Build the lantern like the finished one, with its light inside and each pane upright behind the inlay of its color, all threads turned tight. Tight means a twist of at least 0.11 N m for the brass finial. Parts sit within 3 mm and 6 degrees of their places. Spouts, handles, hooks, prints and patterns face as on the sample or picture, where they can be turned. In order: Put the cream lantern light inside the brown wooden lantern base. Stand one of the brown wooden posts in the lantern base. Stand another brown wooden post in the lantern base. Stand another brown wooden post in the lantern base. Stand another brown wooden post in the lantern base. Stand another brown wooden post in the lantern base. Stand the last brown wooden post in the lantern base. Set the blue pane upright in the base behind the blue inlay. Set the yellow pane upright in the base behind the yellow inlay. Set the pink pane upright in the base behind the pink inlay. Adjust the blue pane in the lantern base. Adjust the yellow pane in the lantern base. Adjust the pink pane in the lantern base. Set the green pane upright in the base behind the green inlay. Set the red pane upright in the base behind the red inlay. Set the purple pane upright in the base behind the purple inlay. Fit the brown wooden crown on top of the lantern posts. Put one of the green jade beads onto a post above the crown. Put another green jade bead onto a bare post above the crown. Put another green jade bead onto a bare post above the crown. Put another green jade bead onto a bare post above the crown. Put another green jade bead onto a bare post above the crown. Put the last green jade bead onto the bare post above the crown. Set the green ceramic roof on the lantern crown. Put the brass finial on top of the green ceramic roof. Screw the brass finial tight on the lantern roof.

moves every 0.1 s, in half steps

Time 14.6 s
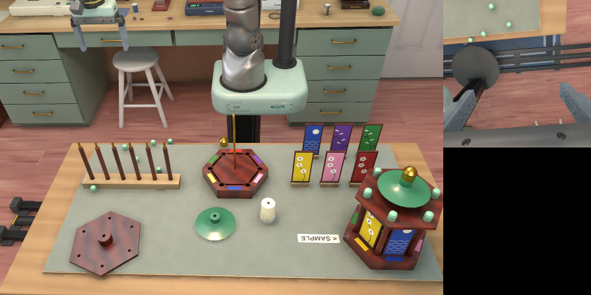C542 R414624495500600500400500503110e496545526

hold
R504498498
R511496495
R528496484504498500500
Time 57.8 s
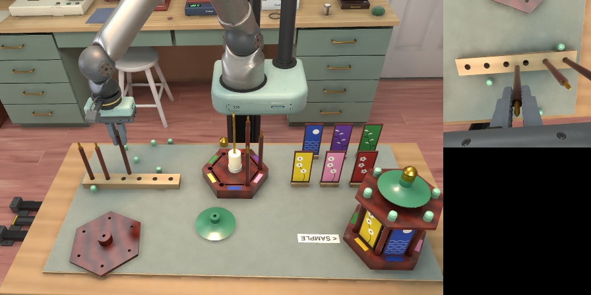C542 R431660436500600500400500501011e484558493

R581488520500490500500
R592490523500490500500
R598492525502490499500
R598494525502488499500
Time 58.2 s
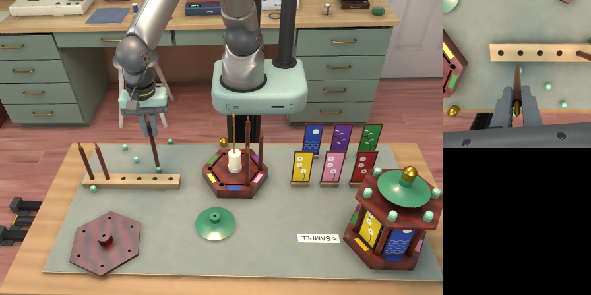C542 R452657441500600500400500493011e494551502

R597494523500488500500
R597494523500488500500
R598494525502488499500
R598496525501490497500
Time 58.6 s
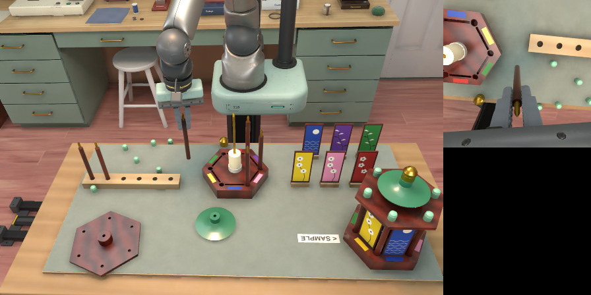C542 R473656446500600501401500484011e503546512

R597496523499490498500
R591498521500490500500
R579502519500492500500
R561506514
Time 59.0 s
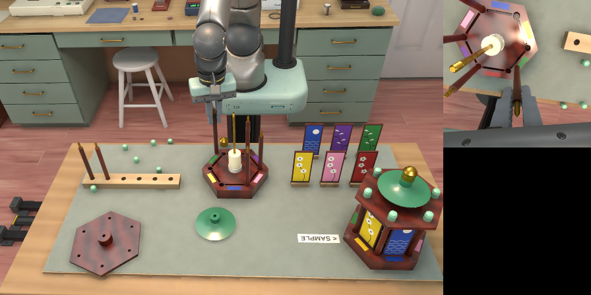C542 R492656451499600500402499478011e509544521

R538508508
R519508502
R505506502
R501502502
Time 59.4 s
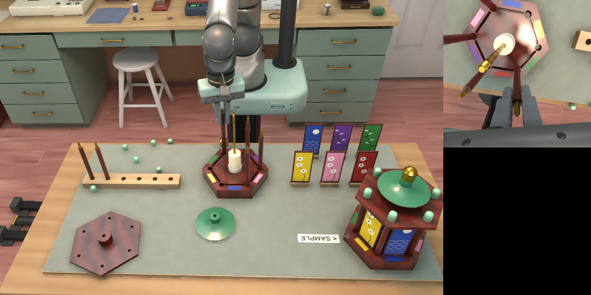C542 R496658452500600500402500478011e509544522

R500500500500498500500
hold
hold
R498502505
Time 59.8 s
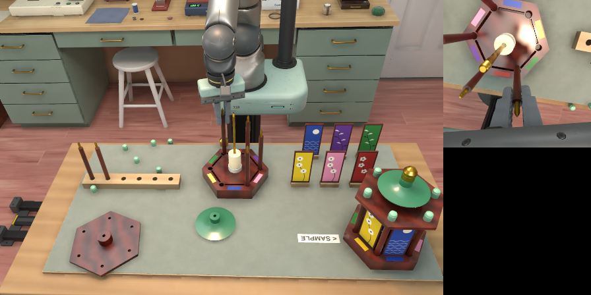C542 R496658452500600500403500477011e509544522

R496504509
R495508512
R496510513502500499500
R498514510
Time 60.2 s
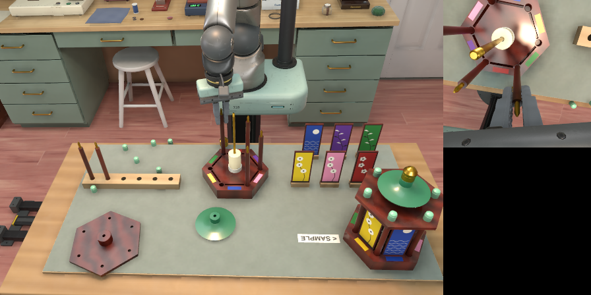C542 R495660454500600501403500477011e509544523

R500516504
R500518500
R500518500
R500522500
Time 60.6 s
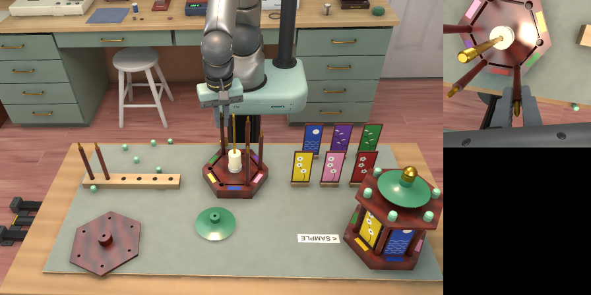C542 R495663455500600501403500477011e509544520

R500526500
R500524500
R500516500
R500506500
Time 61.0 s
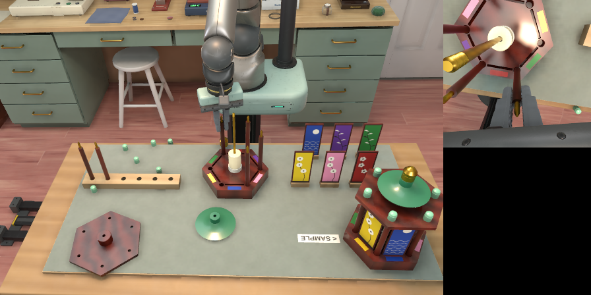C542 R495666454500600501403500477011e508545518

R500500500
hold
hold
R500500500500500500510
R500500500500500500504
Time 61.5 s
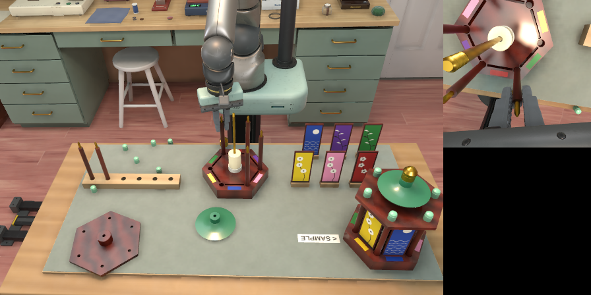C542 R495666454500600501403500477021e508545518

hold
hold
hold
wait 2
R500490500
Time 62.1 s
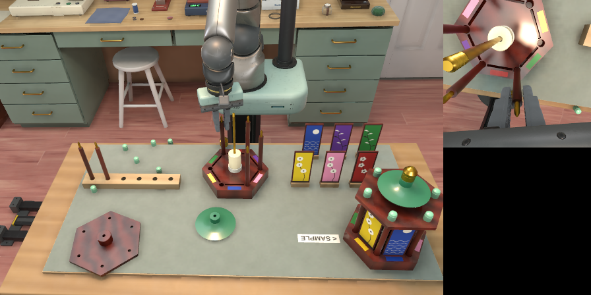C542 R495666455500600501403500477015e508545518

R500480500
R501464502
R500452500
R498446501
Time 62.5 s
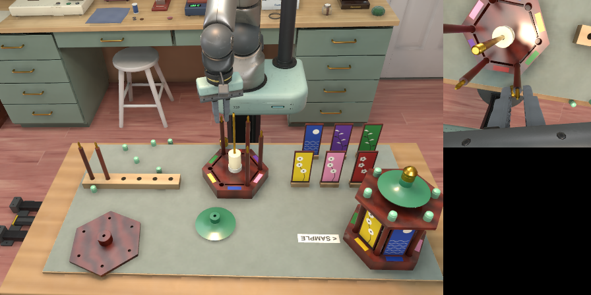C542 R495657455500600501403500477015e510544524

R494446496
R479456493500502500500
R459470485500502500503
R436484479500502500500
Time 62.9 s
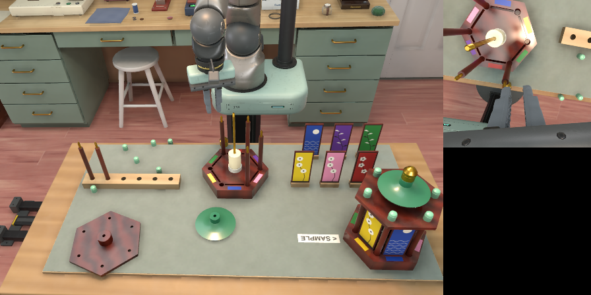C542 R488648452500600500402500478018e510543527

R413494474500502500507
R402498475501504502500
R397500478501504502505
R395502479500504500500
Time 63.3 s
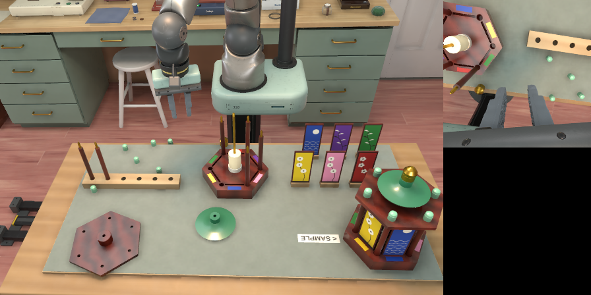C542 R467648447500600501402500481027e505545518

R394502480500504500503
R394502481
R394502481498502501500
R396504481498504501500
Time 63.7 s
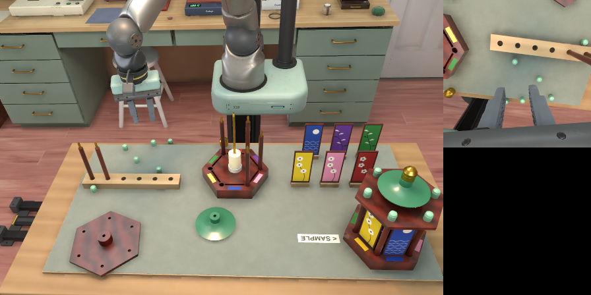C542 R443648443501600501402501483030e496549506

R395506479
R399510477499504503500
R402516475
R416522475500502500500
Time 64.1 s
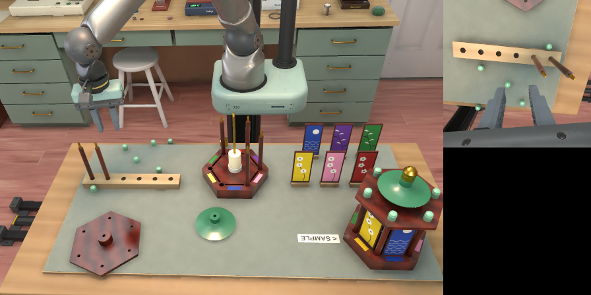C542 R421651438500600501401500485030e484557496

R433528478500502500500
R459524485
R480516492
hold
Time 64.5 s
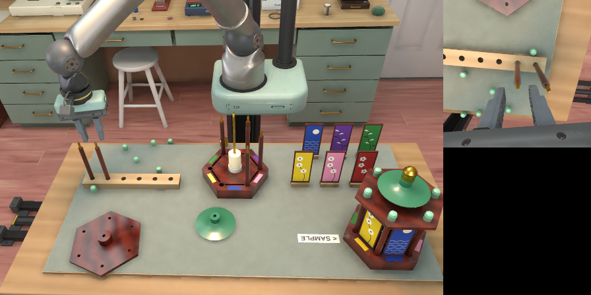C542 R413656435500600501401500486030e476563490

hold
hold
hold
R500508500
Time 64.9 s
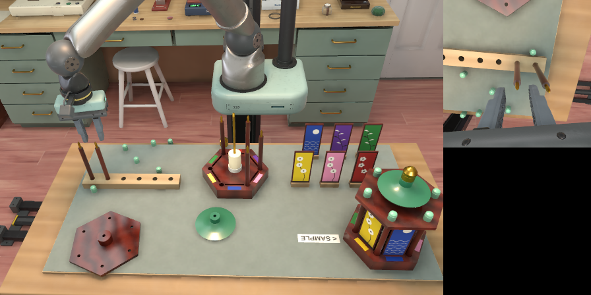C542 R413656435500600500401500486030e476563490

R500520500
R500536500
R500546500497500499500
R500548500
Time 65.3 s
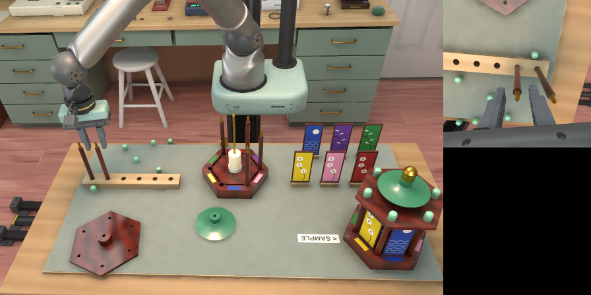C542 R413664435500600499401500486030e475565488

R500542500500500500500
R500528500
R500516500
hold
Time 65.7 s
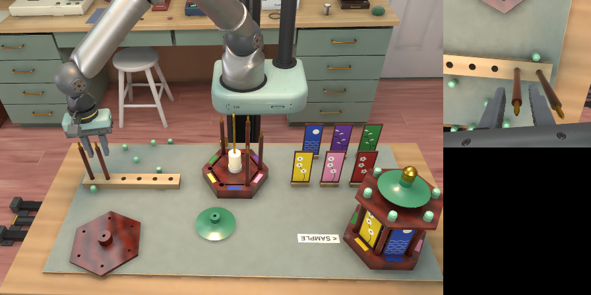C542 R413669435500600500401500486030e473567486

hold
R500500500500500500470
hold
hold
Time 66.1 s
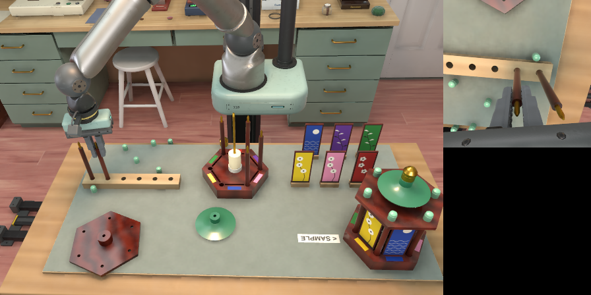C542 R413669435500600500401500486011e473567486

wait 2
R500494500
R500486500
R500472500
R504464500
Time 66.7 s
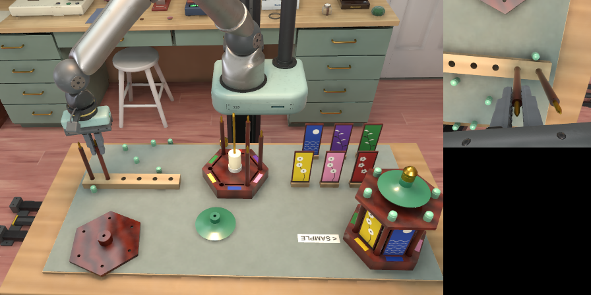C542 R413666435500600500401500486011e474566487

R513466500
R529470499
R555476497
R580482494
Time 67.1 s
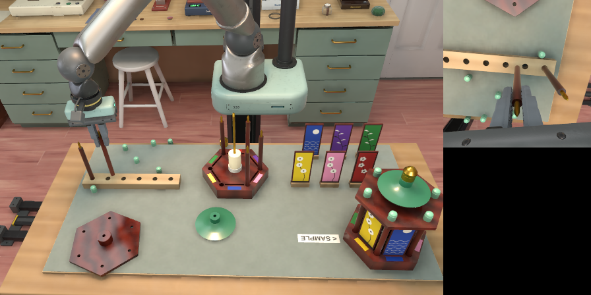C542 R420659435500600500401500486011e479561490

R596488490
R605492485
R607492482
R607492482
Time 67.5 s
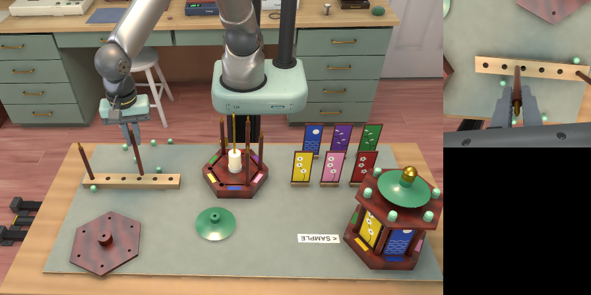C542 R443657431500600500401500486011e491555495

R606494480
R606494478
R605494478
R605496478
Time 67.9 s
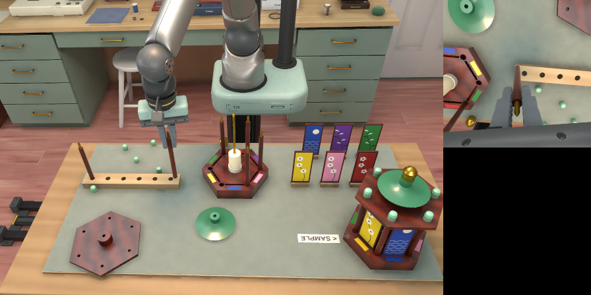C542 R466656427500600500401500486011e500552498

R605498478
R603500477
R589504482
R572508486
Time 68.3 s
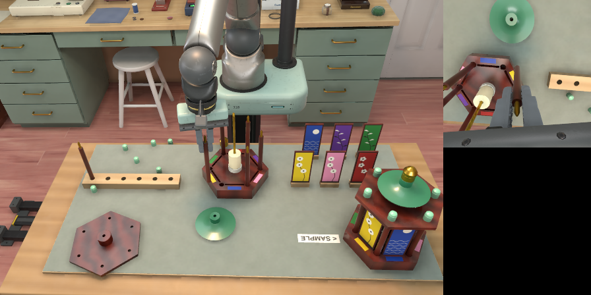C542 R488656422500600500401500486011e507551498

R546510493
R521510496
R506506499
hold
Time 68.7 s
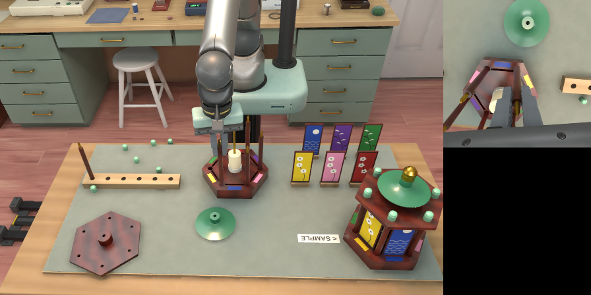C542 R494658421500600500401500486011e508551497

hold
hold
R500502504
R498504510
R497508513
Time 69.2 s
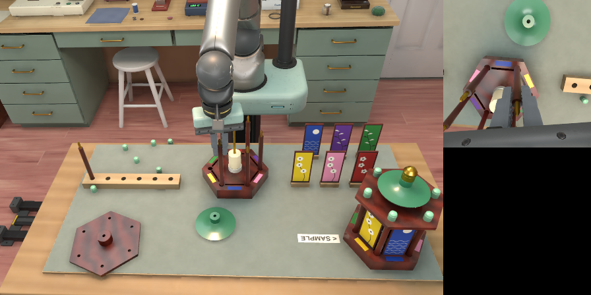C542 R495658422500600500401500486011e508551498

R497510513
R498512510
R500516504
R500518500
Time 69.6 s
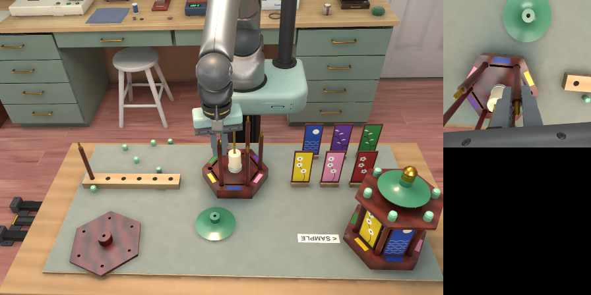C542 R494661424500600500401500486011e508551498

R500520500
R500524500
R500526500
R500522500
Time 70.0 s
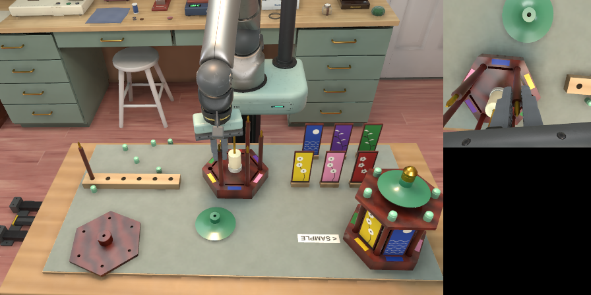C542 R494665424500600500401500486011e508552495

R500516500
R500508500
R500502500
R500500500
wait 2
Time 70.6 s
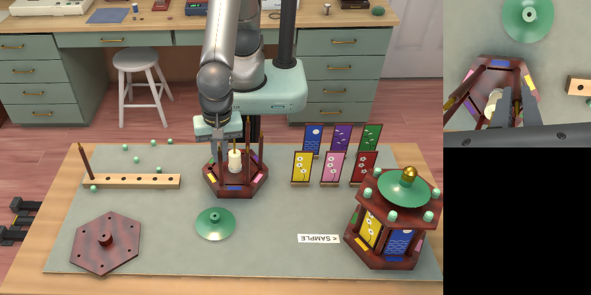C542 R494666424500600500401500486011e508552495

R500500500500500500510
R500500500500500500504
hold
hold
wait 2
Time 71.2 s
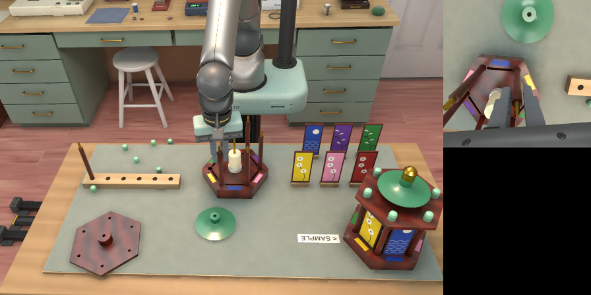C542 R494666424500600500401500486015e508552495

R500492500
R500480500
R500464500
R500452500
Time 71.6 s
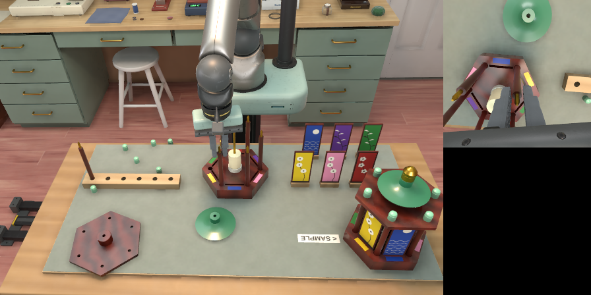C542 R494660424500600500401500486015e508551497

R498446501
R494448501
R478456500
R460464500502498499500
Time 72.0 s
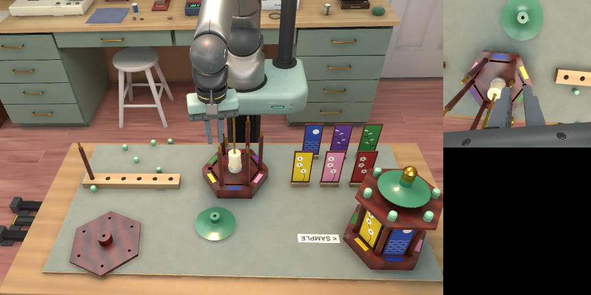C542 R491649424500600500401500486015e508549503

R435476504502496499500
R414484507500496500505
R403490511500494500500
R399496513501494502508
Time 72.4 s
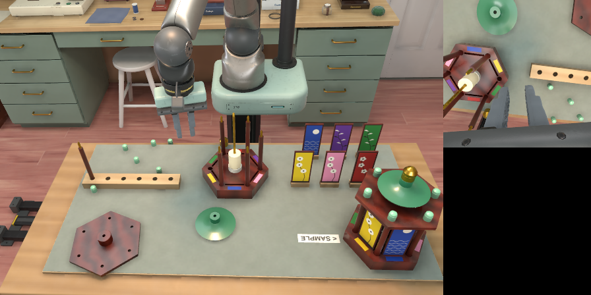C542 R472646426501600500402501482025e503549502

R396500516501494502500
R397500518500494500504
R397502518498494501500
R399504517498494501500
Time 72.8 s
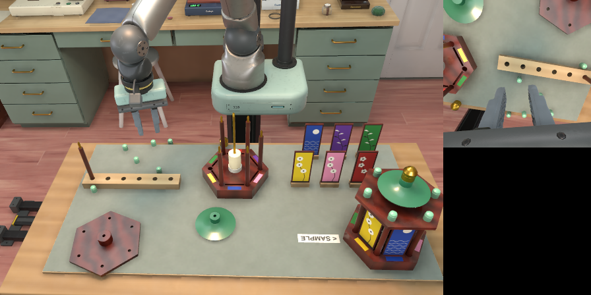C542 R449646430500600500403500477029e496551500

R399506517500494500500
R398506515500494500500
R398510515500494500500
R400512515501494502500
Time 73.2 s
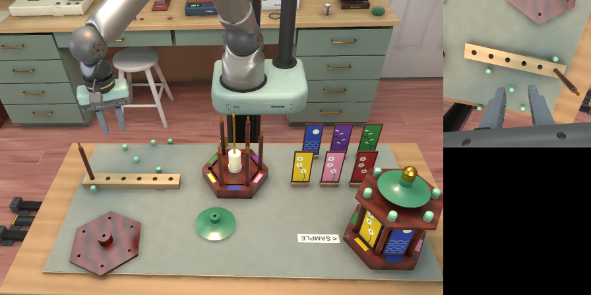C542 R426648434501600500404501472029e486556495

R400516510501496502500
R403520506498496501500
R415526505498496501500
R432526503
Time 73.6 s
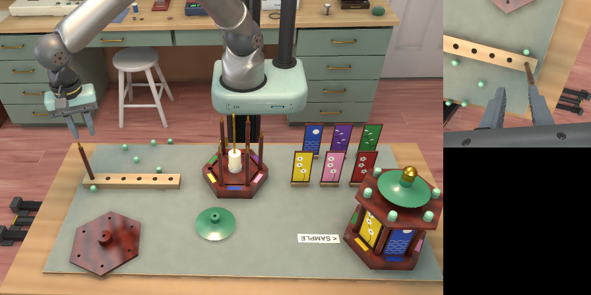C542 R406653435500600500405500469029e473564490

R457522499500498500500
R479516499
R495506498
hold
